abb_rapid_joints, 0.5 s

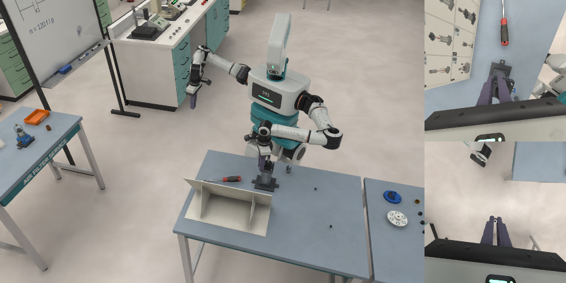R joints 141 71 -124 118 -77 100 -71, 374 -373 260, 5 -13 -99, 92 39 0, 9. L joints 98 49 -94 114 -84 90 25, 414 198 163, 0 0 -100, -64 -77 0, 14. Torso joints 365. Base. Camera 1393 860 1348, -52 -55 -65, -71 71 -3
T_ROB_R: MoveAbsJ [141.3,71.0,-123.6,117.6,-76.8,99.8,-71.1], vmax, fine, tool0;
T_ROB_R: g_MoveTo 9.0;
T_ROB_L: MoveAbsJ [98.5,48.8,-94.0,113.8,-84.2,89.8,25.1], vmax, fine, tool0;
T_ROB_L: g_MoveTo 14.1;
Set_torso [364.7];
Set_base [0.0,0.0,0.0];

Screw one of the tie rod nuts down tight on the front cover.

T_ROB_R: MoveAbsJ [141.4,70.9,-123.6,117.5,-76.7,99.9,-71.1], vmax, fine, tool0;
T_ROB_R: g_MoveTo 0.4;
T_ROB_L: MoveAbsJ [100.7,50.1,-96.5,113.5,-83.1,88.7,89.6], vmax, fine, tool0;
Set_torso [363.5];
Set_base [-0.1,0.0,0.0];
